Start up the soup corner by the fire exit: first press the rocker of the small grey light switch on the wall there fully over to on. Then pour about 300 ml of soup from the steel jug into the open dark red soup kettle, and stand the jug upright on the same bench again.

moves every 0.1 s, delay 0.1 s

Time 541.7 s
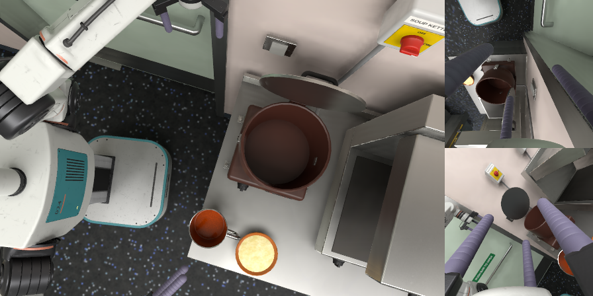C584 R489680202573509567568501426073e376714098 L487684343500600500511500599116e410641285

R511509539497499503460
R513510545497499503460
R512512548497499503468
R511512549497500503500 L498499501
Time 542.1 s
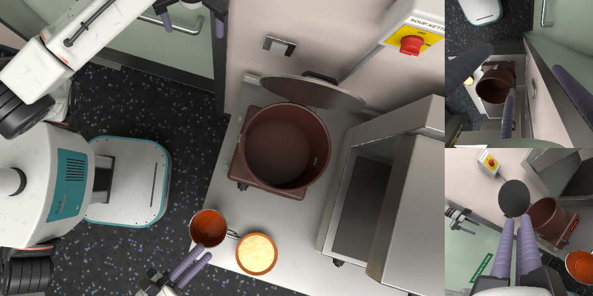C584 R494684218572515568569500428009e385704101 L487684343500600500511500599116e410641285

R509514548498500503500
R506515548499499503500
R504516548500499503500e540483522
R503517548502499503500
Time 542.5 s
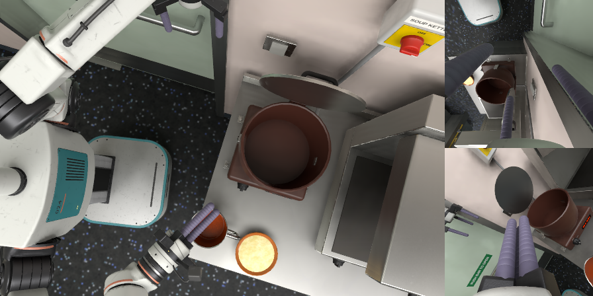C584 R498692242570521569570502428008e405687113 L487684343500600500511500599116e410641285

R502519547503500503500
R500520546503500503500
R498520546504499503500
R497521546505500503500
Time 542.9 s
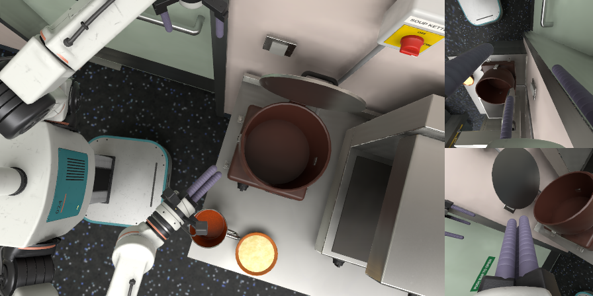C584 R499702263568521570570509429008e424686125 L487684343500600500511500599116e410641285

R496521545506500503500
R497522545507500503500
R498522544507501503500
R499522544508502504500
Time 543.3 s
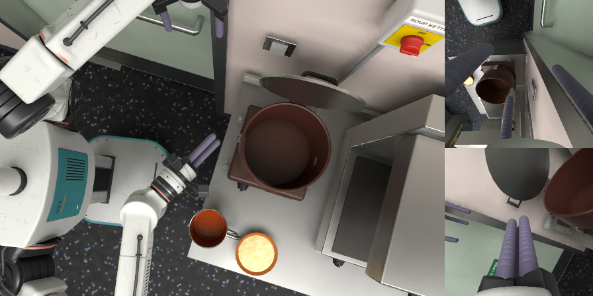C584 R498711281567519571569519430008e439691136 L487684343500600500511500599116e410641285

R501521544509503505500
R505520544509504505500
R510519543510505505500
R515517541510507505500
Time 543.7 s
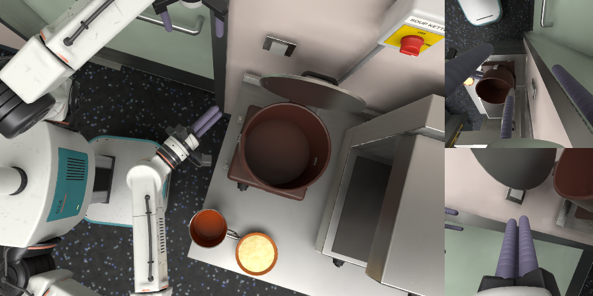C584 R501721303570514570562536430008e458704161 L487684343500600500511500599116e410641285

R521514538510509506500
R527511536510510506500
R533508533509511506500
R537505529508512507500e505510548
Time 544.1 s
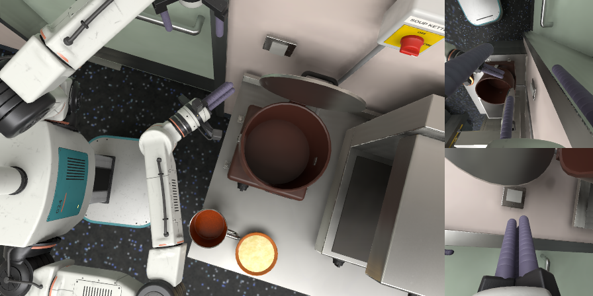C584 R511727319578512562549550429008e464712179 L487684343500600500511500599116e410641285

R537502524507512507500
R534500518506511505500
R526499512505508503500
R518498507503505502500
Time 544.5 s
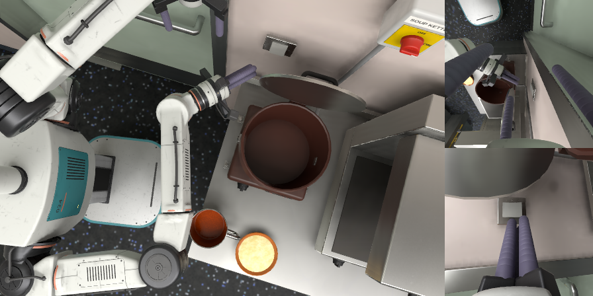C584 R527728330586513550532561428008e465716199 L487684344500600500511500599116e410641285

R510498502501503501500
hold
R500498497500501500500
hold
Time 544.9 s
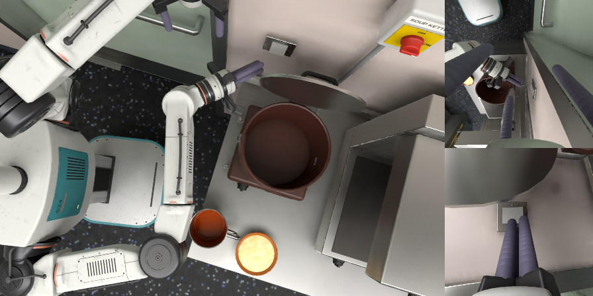C584 R531728331588514546528563428008e464717204 L487684343500600500511500599116e410641285

R499498499
hold
hold
hold
hold
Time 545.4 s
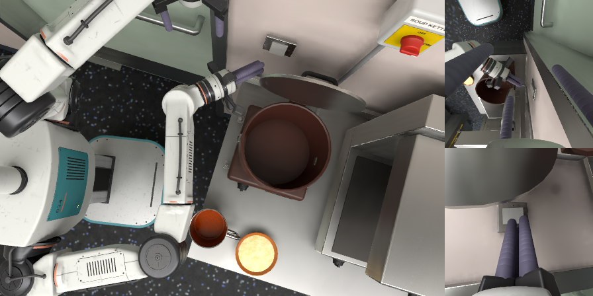C584 R531728331588514546528563428008e464717204 L487684343500600500511500599116e410641285

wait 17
R503500500
R508501502
R515502505
R520502508
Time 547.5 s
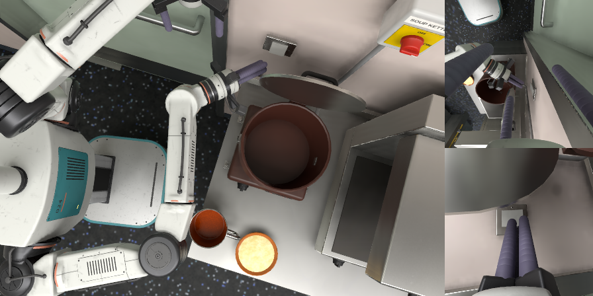C584 R535729333588514546528563428008e464718207 L487684343500600500511500599116e410641285

R520503508
R518503508
R512501507
R506499507
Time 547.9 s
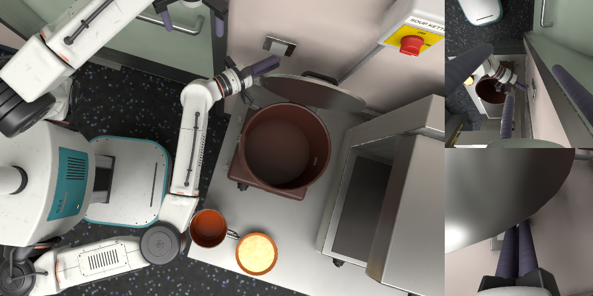C584 R544730337588514546528563428008e463722212 L487684343500600500511500599116e410641285

R502498506
R501498506
R500499505
R500499505
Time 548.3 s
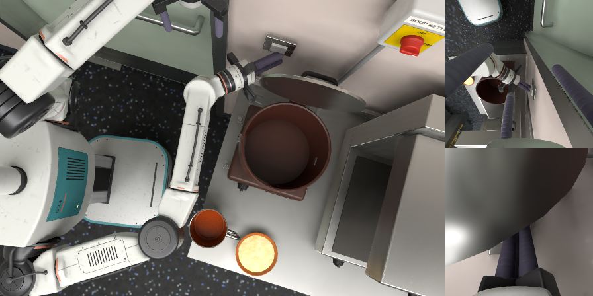C584 R545730339588514546527563428008e462722215 L487684343500600500511500599116e410641285

R500499505
hold
R499499502 L500500501
R497499499 L499500500
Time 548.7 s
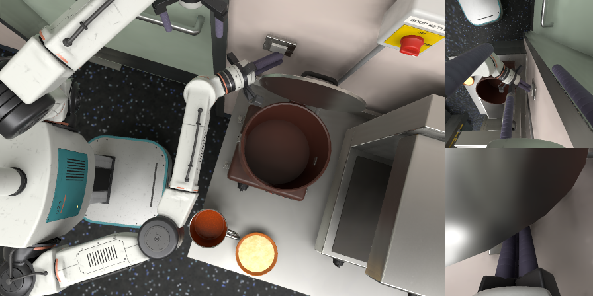C584 R545730339588514546528563428008e462722215 L487684343500600500511500599116e410641285

R494498495
R491498491
R492497489 L497498498
R495498490
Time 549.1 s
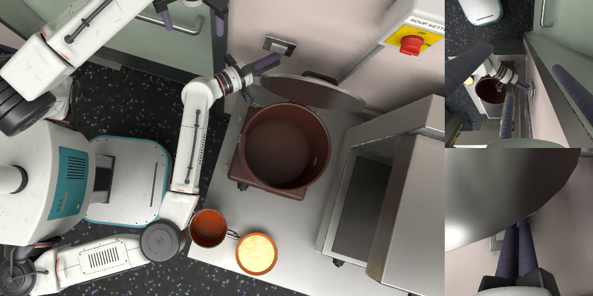C584 R542730337588514546528563428008e463721211 L487684344500600500511500599116e410641285

R497499494
R498499498
L499499500
hold
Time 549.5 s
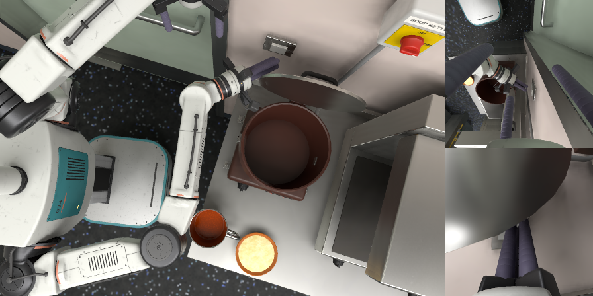C584 R542730335588514546528563428008e463721210 L487684343500600500511500599116e410641285

hold
hold
R498498497
R498497497
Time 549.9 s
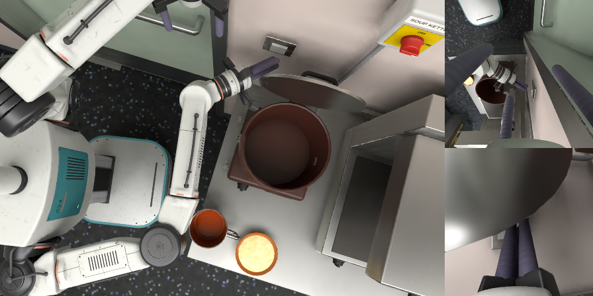C584 R542730335588514546528563428008e463721210 L487684343500600500511500599116e410641285

R498497498
hold
hold
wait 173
R494498496
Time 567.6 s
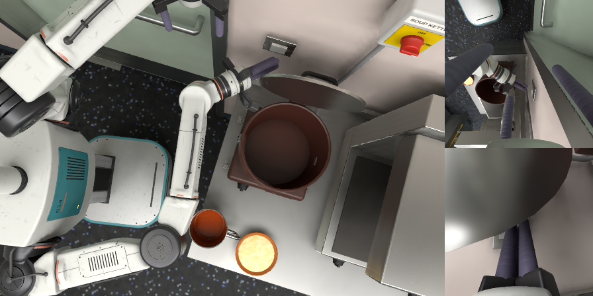C584 R541730335588514546528563428007e463721210 L487684343500600500511500599116e410641285

R488497493
R481496490500499500500
R475497487499498499500
R470499484497496497500
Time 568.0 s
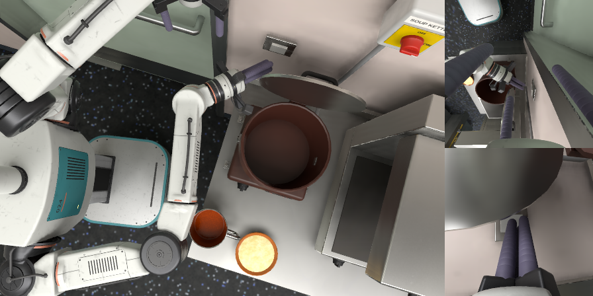C584 R534729331587514547529563428007e464719203 L487684344500600500511500599116e410641285

R468502482495493495500
R470505480493491494500
R472507479491489492500 L499499498
R473508479491488491500
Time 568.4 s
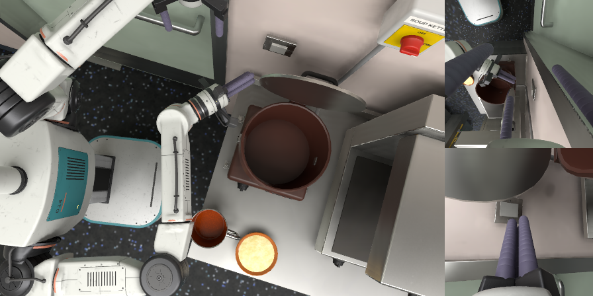C584 R523731324582511556542554427007e465717193 L487684343500600500511500599116e410641285

R475508478491487491500
R477508476490487491500
R479508474490488491500
R481507473490488491500
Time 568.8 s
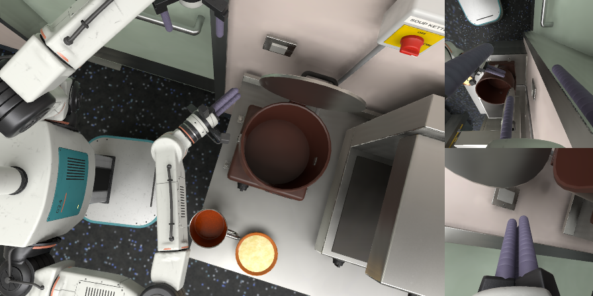C584 R511735312571510570564533431007e463716170 L487684343500600500511500599116e410641285

R483506471490488491500
R486506468489488491500
R489505465489488491500e480487458
R492504463490488491500e477486458
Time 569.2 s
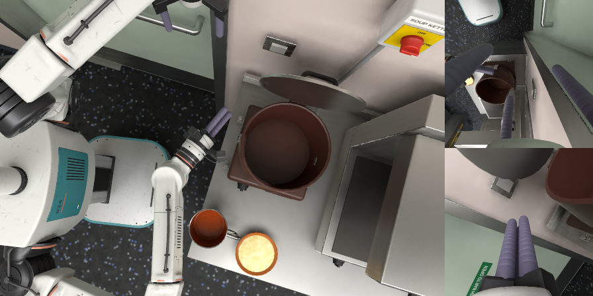C584 R506738300561512579577515438007e458713156 L487684343500600500511500599116e410641285

R495504461490488491500e475488460
R497504460489489491500e473488461
R499503458489489491500
R502503456489489491500
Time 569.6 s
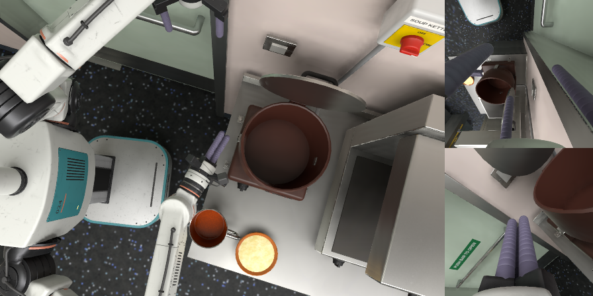C584 R504740283549517586587495451007e447708138 L487684343500600500511500599116e410641285

R504504455488489491500
R506504454488489492500
R508504454488489492500
R509505453488489491500
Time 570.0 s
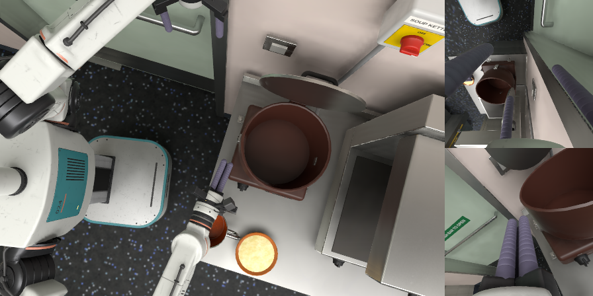C584 R507742260536528589592473472007e431702123 L487684343500600500511500599116e410641285

R509507453489489491500
R509508453489490491500e485505487
R509509453488490491539e488504490
R508511454488489492500e492504493
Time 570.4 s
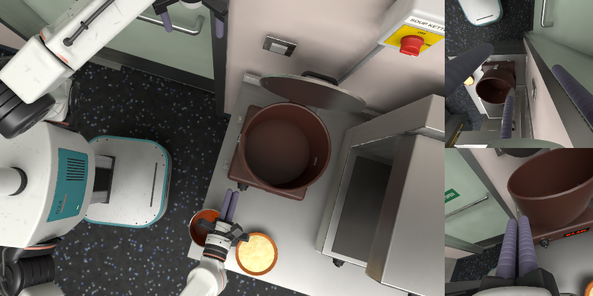C584 R511746238526539588590457492008e423703117 L487684343500600500511500599116e410641285

R508513455488489492500e495505495
R507515457488489491500e496505496
R505516458488489491500e498505497
R503519460488490492500
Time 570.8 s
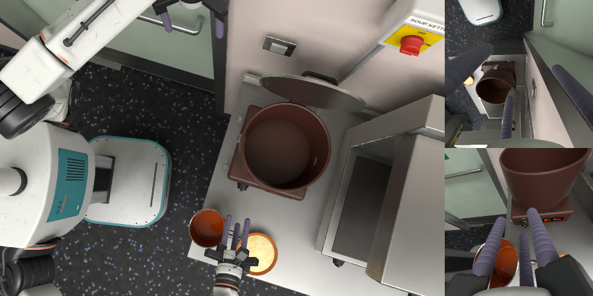C584 R515753218518551584583446516047e420705114 L487684343500600500511500599116e410641285

R502522462488490492500
R501524464488489492500
R499524465489489492500
R498523469490490493500
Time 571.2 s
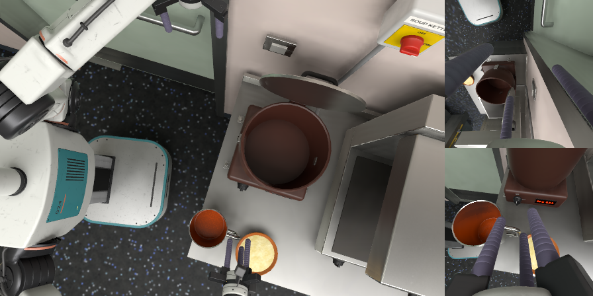C584 R516762203512562578572441536047e419706113 L487684343500600500511500599116e410641285

R498520475491492494500e501507499
R498514483493494496500
R498508491496496498500
R499503497
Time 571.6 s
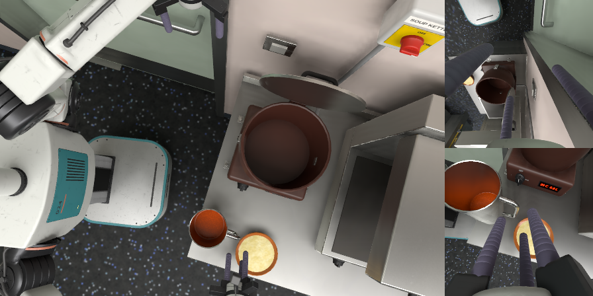C584 R515770192509569572563440550047e419709112 L487684343500600500511500599116e410641285

hold
R499499501
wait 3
R499499502
R499499504
hold
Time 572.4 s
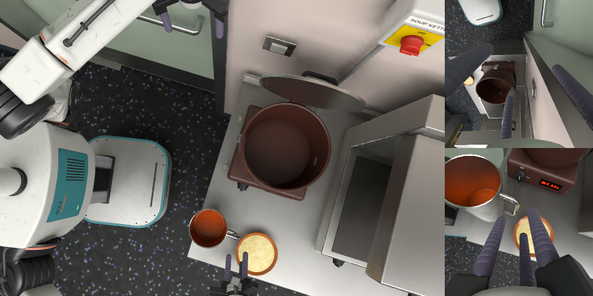C584 R515771192509570571562441551047e419709112 L487684343500600500511500599116e410641285

hold
hold
R500502505
R500506510
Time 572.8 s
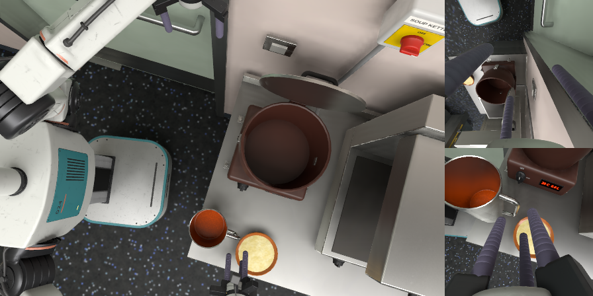C584 R515772193509570571562441551047e420709112 L487684343500600500511500599116e410641285

R500512515
R500517520
R501521524
R501522525
